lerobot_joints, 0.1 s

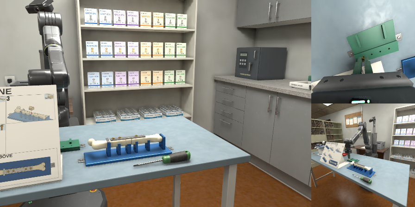R joints -5 38 81 0 61 21, 583 -24 899, 0 0 -100, 28 96 0, 8. Torso joints 392. Base. Camera 1522 51 1227, -91 35 -21, 36 93 1
{"j1.pos": -4.5, "j2.pos": 38.2, "j3.pos": 80.6, "j4.pos": -0.1, "j5.pos": 61.4, "j6.pos": 20.7, "grip.pos": 7, "t1.pos": 391.6, "forward.pos": 0.0, "left.pos": 0.0, "turn_left.pos": 0.0}

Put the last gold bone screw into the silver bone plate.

{"j1.pos": -5.1, "j2.pos": 34.9, "j3.pos": 81.9, "j4.pos": -0.1, "j5.pos": 63.5, "j6.pos": 11.8, "grip.pos": 0, "t1.pos": 391.6, "forward.pos": 0.0, "left.pos": 0.1, "turn_left.pos": 0.0}
